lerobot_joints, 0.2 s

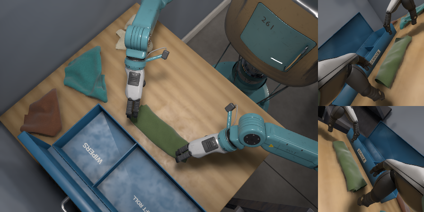R joints 33 35 -25 105 46 -63 -2, 549 -197 919, 17 11 -98, 83 52 20, 79, tips 15 0 125, 21 93 126, 4 93 125. L joints 62 29 -70 104 29 -63 46, 541 45 918, 15 -8 -99, -88 43 -17, 80, tips 15 1 125, 22 -94 125, 4 -95 126. Torso joints 319. Base. Camera 700 41 1773, -22 -20 -96, -69 72 1
{"right_j1.pos": 33.4, "right_j2.pos": 35.1, "right_j3.pos": -24.6, "right_j4.pos": 104.8, "right_j5.pos": 46.2, "right_j6.pos": -63.2, "right_j7.pos": -1.6, "right_grip.pos": 82, "right_thumb_x.pos": 15.1, "right_thumb_y.pos": -0.2, "right_thumb_z.pos": 124.7, "right_index_x.pos": 21.5, "right_index_y.pos": 93.5, "right_index_z.pos": 125.5, "right_middle_x.pos": 3.9, "right_middle_y.pos": 93.5, "right_middle_z.pos": 125.3, "left_j1.pos": 61.7, "left_j2.pos": 29.4, "left_j3.pos": -69.7, "left_j4.pos": 103.7, "left_j5.pos": 29.1, "left_j6.pos": -62.8, "left_j7.pos": 46.4, "left_grip.pos": 84, "left_thumb_x.pos": 14.7, "left_thumb_y.pos": 1.0, "left_thumb_z.pos": 124.6, "left_index_x.pos": 21.6, "left_index_y.pos": -94.5, "left_index_z.pos": 125.4, "left_middle_x.pos": 3.8, "left_middle_y.pos": -94.5, "left_middle_z.pos": 125.6, "t1.pos": 318.5, "forward.pos": 0.0, "left.pos": 0.0, "turn_left.pos": 0.0}

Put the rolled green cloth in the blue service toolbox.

{"right_j1.pos": 35.0, "right_j2.pos": 32.2, "right_j3.pos": -26.0, "right_j4.pos": 105.7, "right_j5.pos": 37.4, "right_j6.pos": -69.3, "right_j7.pos": 7.9, "right_grip.pos": 87, "right_thumb_x.pos": 15.1, "right_thumb_y.pos": -2.5, "right_thumb_z.pos": 124.7, "right_index_x.pos": 21.5, "right_index_y.pos": 95.9, "right_index_z.pos": 125.5, "right_middle_x.pos": 3.9, "right_middle_y.pos": 95.9, "right_middle_z.pos": 125.3, "left_j1.pos": 62.6, "left_j2.pos": 26.0, "left_j3.pos": -69.4, "left_j4.pos": 101.5, "left_j5.pos": 28.5, "left_j6.pos": -69.2, "left_j7.pos": 49.8, "left_grip.pos": 89, "left_thumb_x.pos": 14.7, "left_thumb_y.pos": 2.8, "left_thumb_z.pos": 124.6, "left_index_x.pos": 21.5, "left_index_y.pos": -96.7, "left_index_z.pos": 125.4, "left_middle_x.pos": 3.8, "left_middle_y.pos": -96.5, "left_middle_z.pos": 125.6, "t1.pos": 318.5, "forward.pos": 0.0, "left.pos": 0.1, "turn_left.pos": 0.0}
